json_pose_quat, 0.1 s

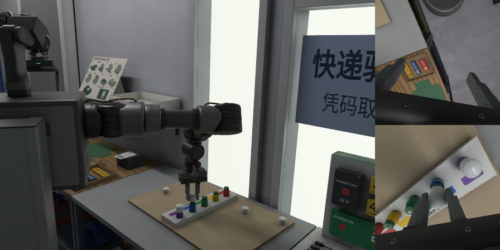R 252 -566 99, 0 0 -100, -9 100 0, 29. L 456 28 540, 0 0 -100, 0 100 0, 110. Base. Camera -973 -303 737, 95 -19 -25, -19 -98 0
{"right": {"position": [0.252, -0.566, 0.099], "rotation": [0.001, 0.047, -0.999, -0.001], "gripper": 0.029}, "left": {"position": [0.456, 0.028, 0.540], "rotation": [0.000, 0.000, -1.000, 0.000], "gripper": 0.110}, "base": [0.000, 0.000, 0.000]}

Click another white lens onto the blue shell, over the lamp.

{"right": {"position": [0.252, -0.566, 0.089], "rotation": [0.000, 0.047, -0.999, -0.001], "gripper": 0.019}}
